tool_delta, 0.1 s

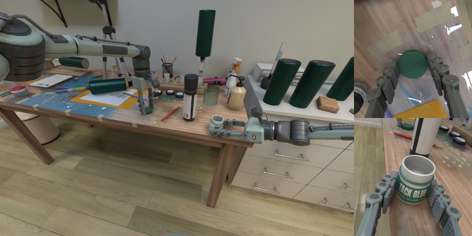R 157 357 422, -79 34 50, 54 0 84, 49. L -139 355 556, -1 100 1, -50 0 -87, 47. Camera 1068, 0 60 80, 100 0 0

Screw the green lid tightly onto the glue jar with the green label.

R500500500500500500488 L500501493500500500490
